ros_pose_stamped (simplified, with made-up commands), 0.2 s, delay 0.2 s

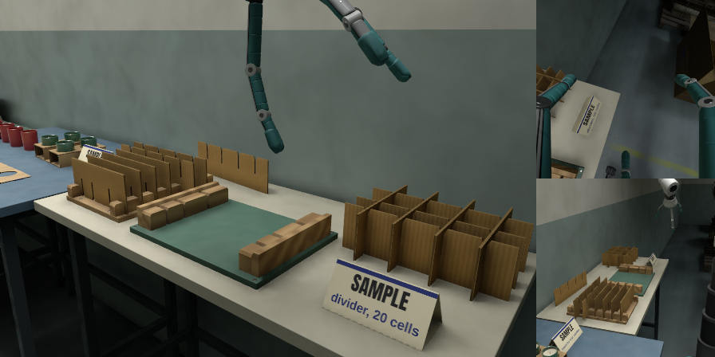R 348 -520 328, 7 -62 -78, -98 9 -16, 175, tips 0 -96 200, 83 48 200, -83 48 200. Camera -45 -765 380, 71 64 -30, 67 -74 1
pose: {position: {x: 0.3483, y: -0.5198, z: 0.3276}, orientation: {x: 0.616, y: -0.715, z: 0.274, w: 0.184}}
gripper: {position: 0.1749}
thumb: {thumb_x: 0.0000, thumb_y: -0.0962, thumb_z: 0.1996}
index: {index_x: 0.0832, index_y: 0.0480, index_z: 0.1996}
middle: {middle_x: -0.0832, middle_y: 0.0480, middle_z: 0.1996}

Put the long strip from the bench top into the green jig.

pose: {position: {x: 0.3541, y: -0.5124, z: 0.2897}, orientation: {x: 0.559, y: -0.810, z: 0.159, w: 0.080}}
